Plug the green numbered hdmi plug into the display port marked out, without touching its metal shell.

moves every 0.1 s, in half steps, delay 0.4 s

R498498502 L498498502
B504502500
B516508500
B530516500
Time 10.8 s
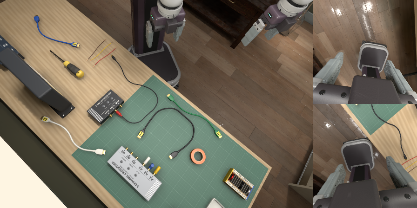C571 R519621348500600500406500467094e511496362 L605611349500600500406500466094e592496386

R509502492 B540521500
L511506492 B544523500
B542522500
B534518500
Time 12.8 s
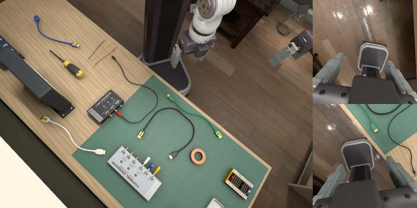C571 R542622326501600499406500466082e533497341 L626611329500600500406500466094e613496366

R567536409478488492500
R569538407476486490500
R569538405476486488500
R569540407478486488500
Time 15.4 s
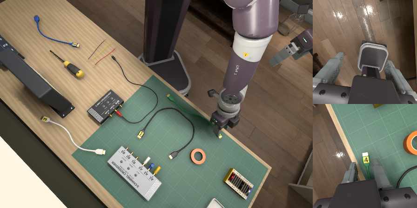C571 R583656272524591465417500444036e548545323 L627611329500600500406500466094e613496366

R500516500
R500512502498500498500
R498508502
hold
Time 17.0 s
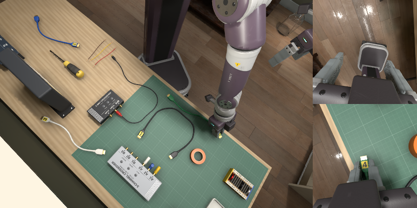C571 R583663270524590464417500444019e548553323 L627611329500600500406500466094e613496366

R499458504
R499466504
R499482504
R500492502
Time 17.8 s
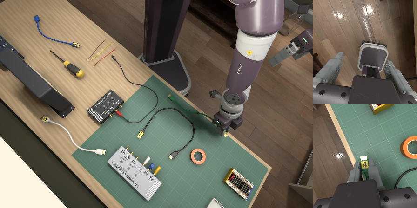C571 R583652270524590464417500444019e548542323 L627611329500600500406500466094e613496366

R475414510
R468396512
R462394513500502500500
R462402513502504500500
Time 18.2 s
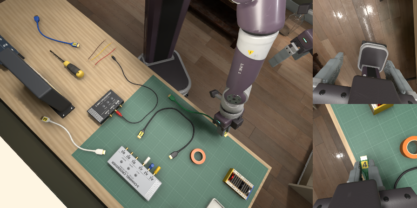C571 R582649270524590464417500444019e547536323 L627611329500600500406500466094e613496366

R446412518502508502500
R425420521502512502500
R405434525502516502500
R391452529502520502500
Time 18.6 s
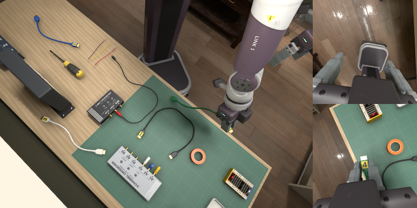C571 R575627272525589463417500445019e542513325 L627611329500600500406500466094e613496366

R384472531500522502500
R380486531500524502500
R378494532500526502500
R377498530500528502500
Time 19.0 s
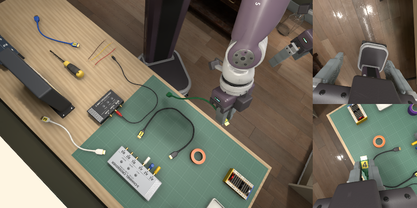C571 R558611275521590461412500453019e530498331 L627611329500600500406500466094e613496366

R377500528502528502500
R375500530502528502500
R376500532500530502500
R376500536500530502500
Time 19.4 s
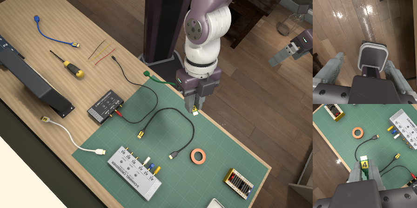C571 R532608282513590458405500470019e516494337 L626611329500600500406500466094e613496366

R379500541500530502500
R382498545500532502500
R383500549500532502500
R383500553501530504500
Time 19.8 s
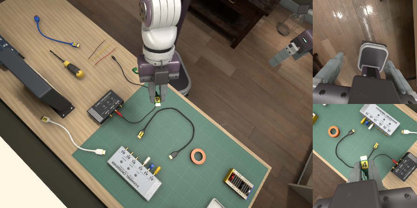C571 R506609288505590457400501490019e503492339 L626611329500600500406500466094e613496366

R386500554501530504500
R386500558502530502500
R389500560502530502500
R389498562500530502500
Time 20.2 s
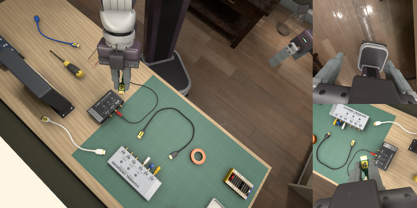C571 R481609298495590457401501513019e489491344 L626611329500600500406500466094e613496366

R389500564500530502500
R390502566502528502500
R389508564503526504500
R391516562503524504500
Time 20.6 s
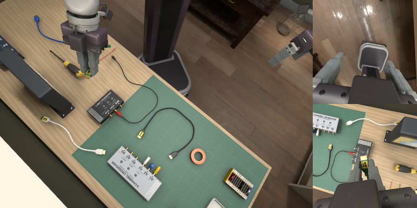C571 R459610308488590459405501531019e479491349 L626611329500600500406500466094e613496366

R395528559500524502500
R400542558500522502500
R413560550500518502500
R432576538500516502500
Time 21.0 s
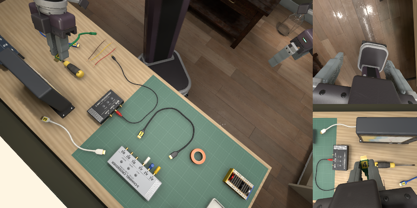C571 R433612323478590463414500551019e462495358 L626611329500600500406500466094e613496366

R450578527
R463570521
R474556517500502502500
R482540511
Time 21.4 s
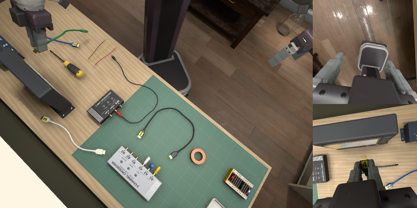C571 R413624334474590466422501563019e447508362 L626611329500600500406500466094e613496366

R489522508
R497508505
hold
hold
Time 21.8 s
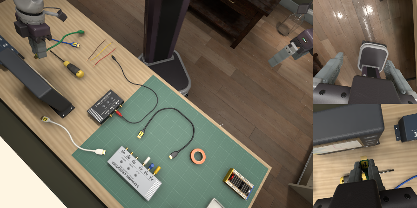C571 R406637337472590467424500565019e441518363 L626611329500600500406500466094e613496366

hold
hold
hold
R502498502
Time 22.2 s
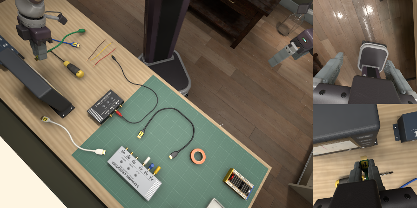C571 R404641338472590467424500565019e440522363 L626611329500600500406500466094e613496366

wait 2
R499510494
R496524487
R491534481500500502500
R491540481
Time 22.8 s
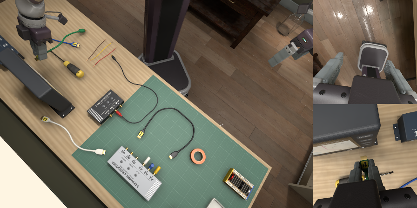C571 R404641338472590467424500565019e440522363 L626611329500600500406500466094e613496366

R494538487
R497534492
R500528498
R500524500
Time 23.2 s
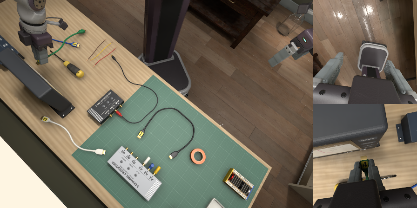C571 R403647335472590468424500565019e438529360 L626611329500600500406500466094e613496366

R500518500
R500512502
R500504502
hold
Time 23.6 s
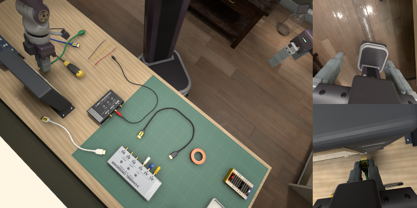C571 R402654333472590468424499565019e437535359 L626611329500600500406500466094e613496366

hold
hold
hold
R497498496
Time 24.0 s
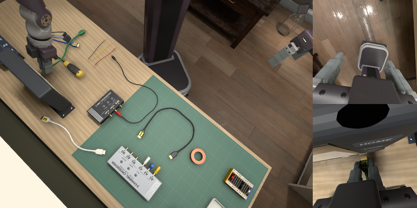C571 R402657333471590468424499565019e437538359 L626611329500600500406500466094e613496366

R493498493
R490498492498502502500
R492498491
R490498490
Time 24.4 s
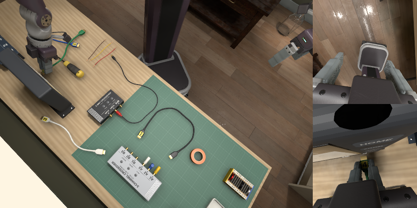C571 R402657333471590468424499565019e437538358 L626611329500600500406500466094e613496366

R490498488
R488498488
R488498488498498502500
R487498486
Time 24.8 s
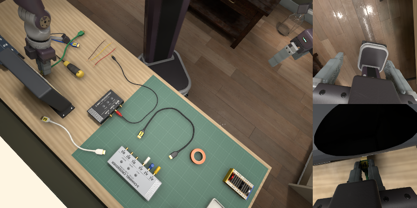C571 R401657331471590468425499566019e437539357 L626611329500600500406500466094e613496366

R485498486
R488498488
R487496486
hold
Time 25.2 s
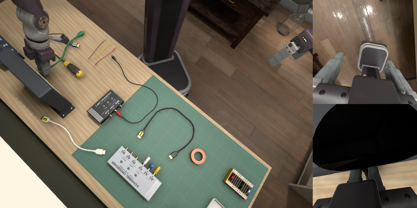C571 R400657331472591469425499566019e437539357 L627611330500600500406500466094e613496366

R485496484
R483496483
hold
hold
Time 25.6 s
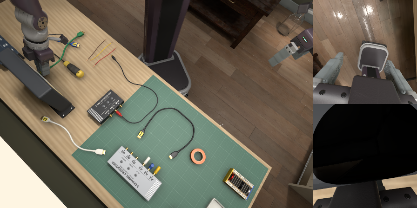C571 R400657330472591469425499566019e437539357 L627611330500600500406500466094e613496366

hold
R482498481
hold
hold
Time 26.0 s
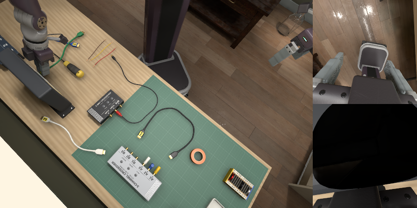C571 R400657330472591469425499566019e436539356 L627611330500600500406500466094e613496366

hold
R488498488
R493498495
R498498498
R500498502
hold
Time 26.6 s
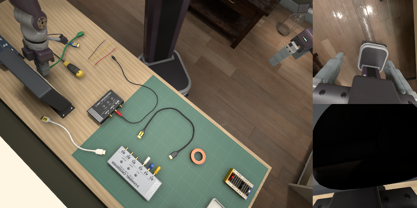C571 R400657330472591469425499566019e437539357 L627611330500600500406500466094e613496366

R502498502
hold
hold
hold
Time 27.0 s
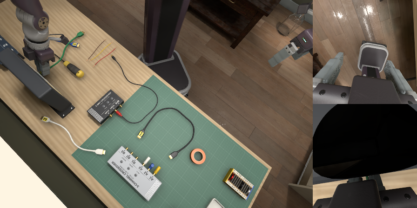C571 R400657330471590468425499566019e437539357 L626611329500600500406500466094e613496366

hold
hold
R503498504
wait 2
R503498504500500500521
hold
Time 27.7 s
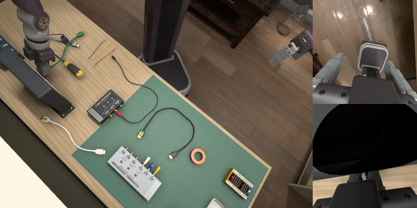C571 R400657330470590467424499566019e437539357 L626611329500600500406500466094e613496366

hold
hold
R503490504
R508480509
R513466516
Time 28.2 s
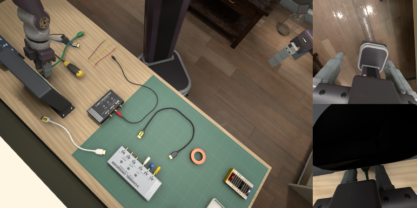C571 R400658331470590467424499566040e437539358 L626611329500600500406500466094e613496366

R518452521
R523442524
R525434526
R525434528
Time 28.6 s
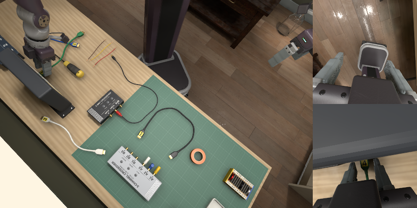C571 R401655332470590467425499566040e437535359 L626611329500600500406500466094e613496366

R523438526500500498500
R520448521
R515462516
R508476511
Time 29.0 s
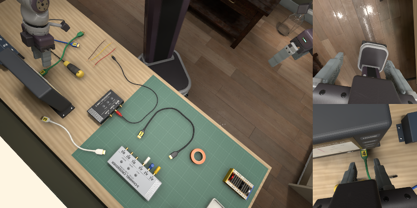C571 R405642337470590467425499566040e441521363 L626611329500600500406500466094e613496366

hold
hold
hold
hold
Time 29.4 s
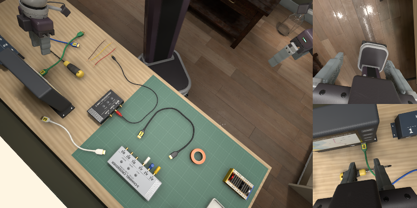C571 R409632341470590467425499566040e444513366 L626611329500600500406500466094e613496366

hold
hold
R502498502
hold
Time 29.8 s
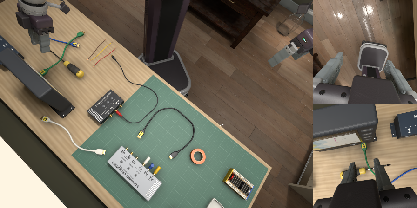C571 R409631341471590467425499566040e444512366 L626611329500600500406500466094e613496366

hold
hold
hold
hold
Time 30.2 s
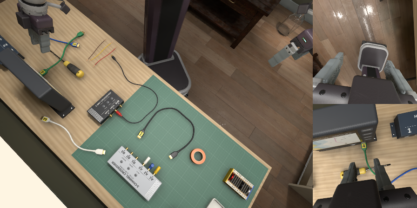C571 R409631341471590467425499566040e444512366 L626611329500600500406500466094e613496366

hold
hold
